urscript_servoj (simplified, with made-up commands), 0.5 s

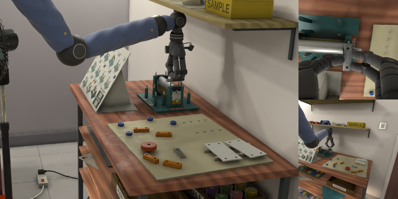R joints 30 15 13 71 26 -105 85, 839 -588 901, 0 0 -100, -63 -78 0, 12, tips 0 -20 159, 15 15 160, -15 15 161. Torso joints 931. Base. Camera -1007 -1558 1464, 82 49 -30, 52 -85 4
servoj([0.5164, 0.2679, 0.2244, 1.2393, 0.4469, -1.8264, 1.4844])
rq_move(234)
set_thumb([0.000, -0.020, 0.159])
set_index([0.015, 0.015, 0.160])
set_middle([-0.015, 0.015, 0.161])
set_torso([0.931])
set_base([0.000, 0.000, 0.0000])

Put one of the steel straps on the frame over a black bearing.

servoj([0.5291, 0.2645, 0.2367, 1.2002, 0.4439, -1.7939, 1.4750])
rq_move(255)
set_thumb([0.000, -0.013, 0.156])
set_index([0.015, 0.009, 0.157])
set_middle([-0.015, 0.009, 0.158])
set_base([0.000, 0.000, 0.0002])
